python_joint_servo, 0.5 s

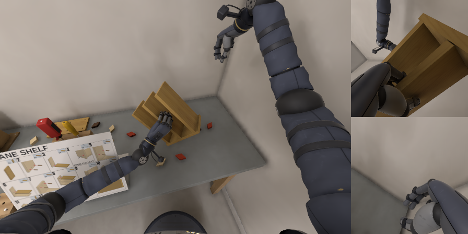R joints 84 21 -36 64 47 -95 9, 704 -199 440, 0 0 -100, 97 24 0, 21, tips 15 29 124, 23 64 126, 6 65 125, -10 40 66, -22 39 60. L joints 21 33 -58 101 -114 -34 93, 561 44 207, 99 -12 -1, 8 73 -67, 9, tips 20 -32 124, 21 -57 125, 5 -57 125, -12 -57 121, -27 -56 109. Torso joints 779. Base. Head 0 47. Camera 131 -1 670, 68 0 -73, 0 -100 0
right.servo_j([1.459, 0.362, -0.621, 1.116, 0.820, -1.657, 0.160])
right.gripper.move(0.021)
right.move_thumb(0.015, 0.029, 0.124)
right.move_index(0.023, 0.064, 0.126)
right.move_middle(0.006, 0.065, 0.125)
right.move_ring(-0.010, 0.040, 0.066)
right.move_little(-0.022, 0.039, 0.060)
left.servo_j([0.370, 0.583, -1.014, 1.757, -1.994, -0.589, 1.629])
left.gripper.move(0.009)
left.move_thumb(0.020, -0.032, 0.124)
left.move_index(0.021, -0.057, 0.125)
left.move_middle(0.005, -0.057, 0.125)
left.move_ring(-0.012, -0.057, 0.121)
left.move_little(-0.027, -0.056, 0.109)
torso.move(0.779)
base.move(0.000, 0.000, 0.000)
head.move(0.000, 0.821)

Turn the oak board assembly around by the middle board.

right.servo_j([1.455, 0.366, -0.620, 1.128, 0.821, -1.661, 0.165])
right.move_index(0.024, 0.064, 0.126)
right.move_middle(0.006, 0.064, 0.125)
right.move_little(-0.021, 0.039, 0.060)
left.servo_j([0.363, 0.483, -1.047, 1.630, -2.011, -0.904, 1.988])
left.gripper.move(0.000)
left.move_thumb(0.013, -0.069, 0.107)
left.move_index(0.020, -0.044, 0.119)
left.move_middle(0.004, -0.050, 0.121)
left.move_ring(-0.012, -0.055, 0.120)
left.move_little(-0.025, -0.054, 0.108)
